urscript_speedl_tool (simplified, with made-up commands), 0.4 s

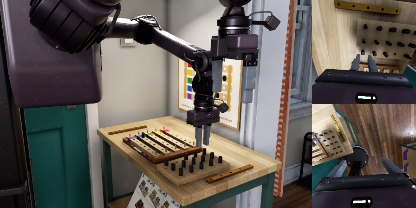R 161 121 606, 0 100 0, 29 0 -96, 110. L 159 369 934, 0 100 0, -85 0 -52, 23. Base. Camera 1252, 0 24 97, 100 1 0

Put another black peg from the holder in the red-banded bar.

right: speedl(in_tool([-0.001, 0.000, 0.000, 0.00, 0.00, 0.00]), a=5)
right: rq_move(0)
left: speedl(in_tool([0.019, -0.009, 0.001, 0.00, 0.00, 0.00]), a=5)
left: rq_move(203)
set_base([0.000, 0.000, 0.000])
